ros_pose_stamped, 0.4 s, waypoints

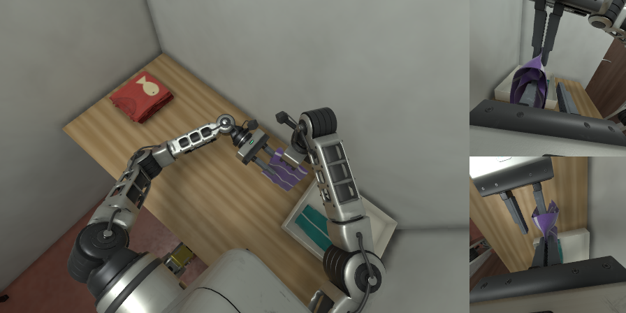R 517 28 1070, 0 -7 -100, 100 0 0, 3. L 494 52 1027, 0 -100 -7, -100 0 0, 37. Base. Camera 224 61 1653, 31 16 -94, 63 -77 8
right_pose: {position: {x: 0.5173, y: 0.0278, z: 1.0701}, orientation: {x: 0.708, y: 0.705, z: -0.026, w: 0.024}}
right_gripper: {position: 0.0034}
left_pose: {position: {x: 0.4936, y: 0.0516, z: 1.0266}, orientation: {x: 0.516, y: -0.516, z: 0.482, w: 0.484}}
left_gripper: {position: 0.0368}
base: {forward: 0.0000, left: 0.0000, turn_left: 0.000}

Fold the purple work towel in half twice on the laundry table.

right_pose: {position: {x: 0.5172, y: 0.0283, z: 1.0702}, orientation: {x: 0.708, y: 0.705, z: -0.026, w: 0.024}}
right_gripper: {position: 0.0041}
left_pose: {position: {x: 0.4928, y: 0.0565, z: 1.0385}, orientation: {x: 0.517, y: -0.515, z: 0.483, w: 0.485}}
base: {forward: -0.0003, left: 0.0000, turn_left: 0.000}
